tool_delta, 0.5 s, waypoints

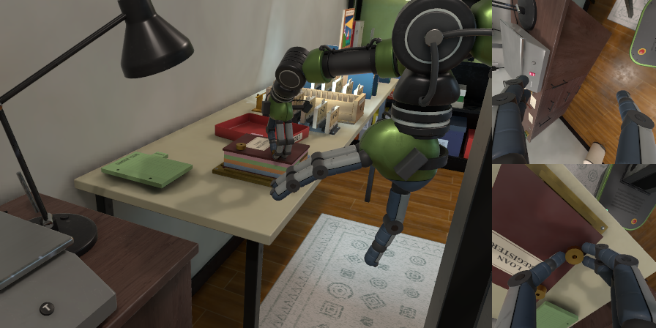R 94 397 1038, 0 100 -1, 33 -1 -94, 24, tips 0 -21 144, 12 20 146, -12 19 146. L 110 260 448, -59 81 6, 81 59 -6, 126, tips 0 75 145, 12 -74 147, -12 -74 147. Base. Camera 1286, 1 39 92, 100 -3 0

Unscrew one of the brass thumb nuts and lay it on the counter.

R503500499500499632499t500500501i500499500m500500500 L500500500500500500500 B500500500
